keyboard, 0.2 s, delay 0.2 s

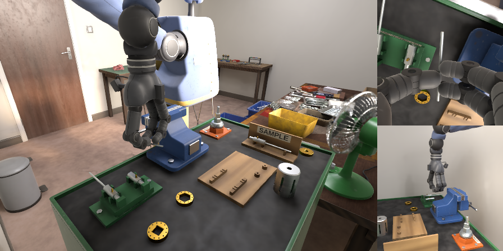R -96 264 461, 1 100 -1, 42 0 91, 0, tips 0 -10 159, 15 8 160, -15 9 160. Base. Camera 369, 0 42 91, 100 -1 0

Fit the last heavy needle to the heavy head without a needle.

> a28 f30 s2 e4
